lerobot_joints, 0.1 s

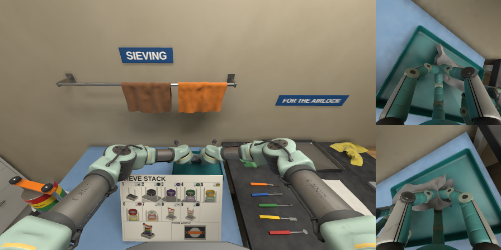R joints 77 15 -119 68 -150 46 43, 688 -104 884, 60 5 -80, -65 -54 -53, 3, tips 0 -11 143, 8 4 143, -9 4 143. L joints 72 5 -111 58 -151 52 43, 690 9 885, 61 -8 -79, 69 -45 57, 2, tips 0 11 144, 6 -3 143, -9 -4 144. Torso joints 505. Base. Head 0 36. Camera 116 -1 1555, 81 0 -59, 0 -100 0
{"right_j1.pos": 77.1, "right_j2.pos": 15.2, "right_j3.pos": -119.5, "right_j4.pos": 67.7, "right_j5.pos": -149.6, "right_j6.pos": 46.4, "right_j7.pos": 43.3, "right_grip.pos": 2, "right_thumb_x.pos": 0.0, "right_thumb_y.pos": -10.7, "right_thumb_z.pos": 143.4, "right_index_x.pos": 7.8, "right_index_y.pos": 3.5, "right_index_z.pos": 143.0, "right_middle_x.pos": -8.7, "right_middle_y.pos": 4.3, "right_middle_z.pos": 143.1, "left_j1.pos": 72.5, "left_j2.pos": 4.8, "left_j3.pos": -111.4, "left_j4.pos": 58.4, "left_j5.pos": -150.7, "left_j6.pos": 51.5, "left_j7.pos": 43.1, "left_grip.pos": 2, "left_thumb_x.pos": 0.0, "left_thumb_y.pos": 11.1, "left_thumb_z.pos": 144.4, "left_index_x.pos": 6.3, "left_index_y.pos": -2.6, "left_index_z.pos": 143.0, "left_middle_x.pos": -9.0, "left_middle_y.pos": -4.1, "left_middle_z.pos": 144.2, "t1.pos": 504.8, "forward.pos": 0.0, "left.pos": 0.0, "turn_left.pos": 0.0, "pan.pos": 0.1, "tilt.pos": 35.9}

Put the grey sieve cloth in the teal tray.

{"right_j1.pos": 77.5, "right_j2.pos": 14.5, "right_j3.pos": -120.1, "right_j4.pos": 66.0, "right_j5.pos": -140.0, "right_j6.pos": 45.6, "right_j7.pos": 36.6, "right_grip.pos": 0, "right_thumb_x.pos": 0.0, "right_thumb_y.pos": -0.5, "right_thumb_z.pos": 137.9, "right_index_x.pos": -6.1, "right_index_y.pos": -4.2, "right_index_z.pos": 133.9, "right_middle_x.pos": 6.3, "right_middle_y.pos": -4.2, "right_middle_z.pos": 133.2, "left_j1.pos": 72.4, "left_j2.pos": 4.2, "left_j3.pos": -111.2, "left_j4.pos": 56.8, "left_j5.pos": -143.7, "left_j6.pos": 51.9, "left_j7.pos": 37.4, "left_grip.pos": 0, "left_thumb_x.pos": 0.0, "left_thumb_y.pos": -1.5, "left_thumb_z.pos": 137.4, "left_index_x.pos": -8.7, "left_index_y.pos": 5.4, "left_index_z.pos": 132.9, "left_middle_x.pos": 8.9, "left_middle_y.pos": 4.7, "left_middle_z.pos": 132.3, "t1.pos": 504.8, "forward.pos": 0.0, "left.pos": -0.1, "turn_left.pos": 0.0, "pan.pos": 0.1, "tilt.pos": 35.8}
